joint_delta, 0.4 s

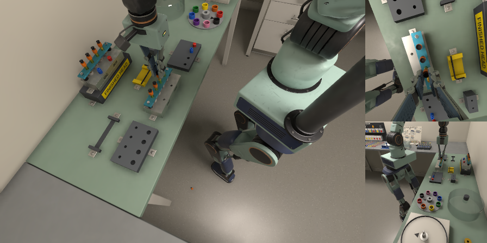R joints -93 32 -65 118 38 53 73, 343 264 978, 0 0 -100, 91 41 0, 13. Torso joints 376. Camera -26 465 1430, 35 -27 -90, -68 -73 -5

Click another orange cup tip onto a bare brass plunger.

R510505510503508492492487
